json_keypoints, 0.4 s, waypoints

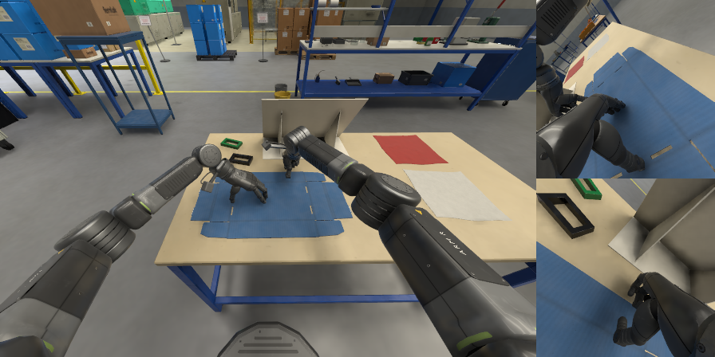R 691 -78 8, -17 0 -98, 98 1 -17, 26, tips 16 19 106, 16 75 107, 6 44 74, -10 40 66, -21 39 59. L 537 75 15, 1 -2 -100, -1 100 -2, 96, tips 15 9 123, 21 -106 124, 4 -107 125, -13 -107 122, -28 -104 102. Base. Head 0 39. Camera 123 2 530, 72 0 -70, 0 -100 0
{"right": {"points": [711.7, -77.9, 125.9, 668.2, -78.5, 11.7, 713.5, -78.1, 3.8], "thumb": [16.0, 18.5, 106.4], "index": [16.2, 75.4, 107.5], "middle": [5.9, 43.6, 74.2], "ring": [-9.9, 40.1, 65.6], "little": [-21.4, 39.5, 59.2]}, "left": {"points": [535.3, 77.4, 135.4, 536.1, 132.5, 14.1, 537.4, 16.5, 16.9], "thumb": [15.3, 9.4, 122.8], "index": [21.1, -105.7, 124.2], "middle": [3.8, -106.6, 125.3], "ring": [-12.5, -106.9, 121.5], "little": [-28.1, -104.4, 102.2]}, "base": [0.0, 0.0, 0.000], "head": [0.000, 0.682]}

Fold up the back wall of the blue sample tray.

{"right": {"points": [711.7, -78.2, 120.3, 668.0, -78.7, 6.2, 713.6, -78.3, -1.9], "thumb": [16.0, 18.1, 106.6], "index": [16.0, 75.2, 107.4], "middle": [5.8, 43.7, 74.2], "ring": [-10.0, 40.2, 65.5], "little": [-21.2, 39.5, 59.1]}, "left": {"points": [535.4, 74.5, 126.8, 535.0, 132.4, 6.8, 536.6, 16.4, 6.9], "thumb": [15.2, 7.3, 123.4], "middle": [2.4, -109.1, 125.4]}, "base": [-0.1, 0.1, 0.000]}
